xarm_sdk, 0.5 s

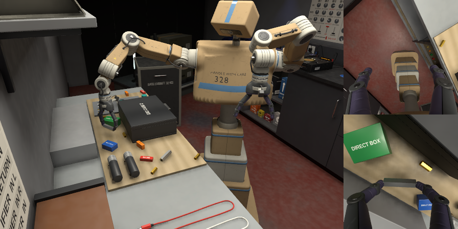R 301 -632 70, 0 0 -100, 45 89 0, 68, tips 0 -45 146, 0 40 147. L 405 59 228, 0 0 -100, 0 -100 0, 126, tips 0 75 146, 0 -74 147. Base. Camera 1357 -148 686, -89 -13 -45, -14 99 -1
right.set_servo_cartesian([300.9, -631.9, 69.9, 179.8, 0.0, 153.4])
right.set_gripper_position(461)
right.move_thumb(0.0, -45.1, 146.1)
right.move_index(0.0, 39.9, 146.6)
left.set_servo_cartesian([405.0, 58.9, 228.5, -179.9, 0.1, -0.1])
left.set_gripper_position(850)
left.move_thumb(0.0, 74.6, 146.0)
left.move_index(0.0, -74.0, 146.6)
base.move(0.0, 0.0, 0.0)

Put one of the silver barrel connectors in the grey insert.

right.set_servo_cartesian([298.3, -634.3, 70.8, 180.0, -0.3, 154.2])
right.set_gripper_position(361)
right.move_thumb(0.0, -32.1, 145.0)
right.move_index(0.0, 20.7, 143.5)
left.set_servo_cartesian([405.4, 59.0, 228.3, -179.9, 0.1, -0.1])
base.move(-0.1, -0.3, 0.0)
